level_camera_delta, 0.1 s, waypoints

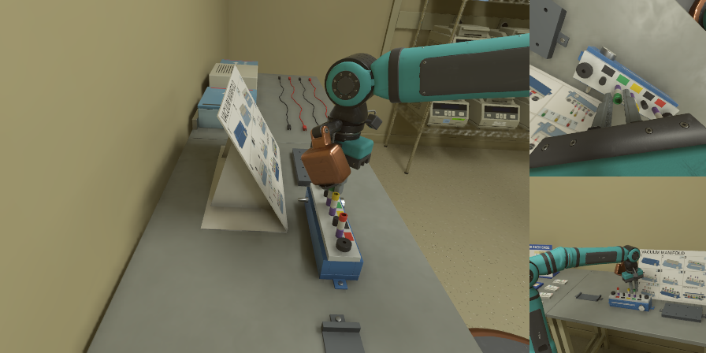R 166 358 565, 0 100 0, 72 0 -69, 20. Base. Camera 468, 3 52 86, 100 -6 0

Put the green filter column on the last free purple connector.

R500484500500500500500 B499501500
